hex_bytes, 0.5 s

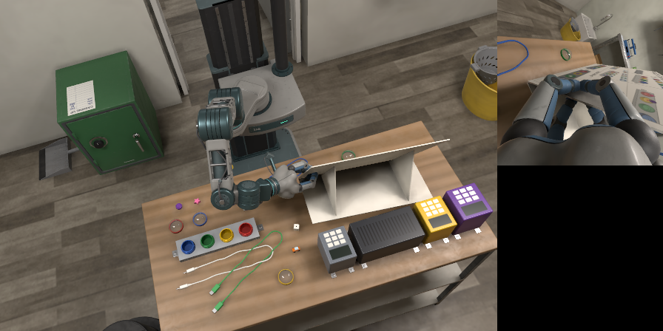R 64 1248 733, 76 42 49, 62 -26 -74, 4, tips 0 -10 156, 9 0 157, 0 13 156, -11 0 155. Base. Camera 2186, -10 84 53, 99 12 0

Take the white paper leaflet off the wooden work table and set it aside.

96286690D800800800FFF800800800800800800800800800800800800800800800
